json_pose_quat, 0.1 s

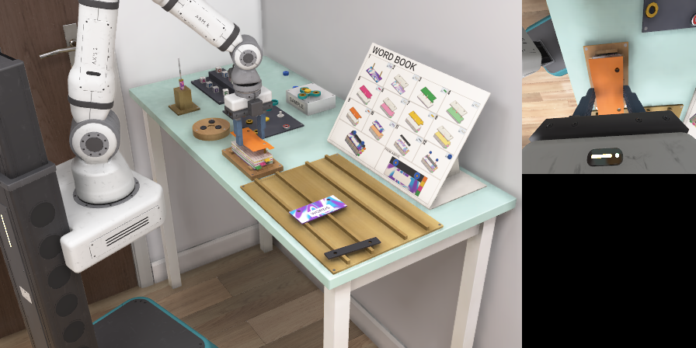R 362 -222 68, 0 0 -100, 96 -29 0, 52. Base. Camera -638 -1232 810, 61 60 -51, 68 -73 -4
{"arm": {"position": [0.362, -0.222, 0.068], "rotation": [0.001, -0.804, -0.595, 0.000], "gripper": 0.052}, "base": [0.000, 0.000, 0.000]}

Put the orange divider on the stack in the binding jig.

{"arm": {"position": [0.363, -0.222, 0.065]}, "base": [0.000, 0.000, 0.001]}
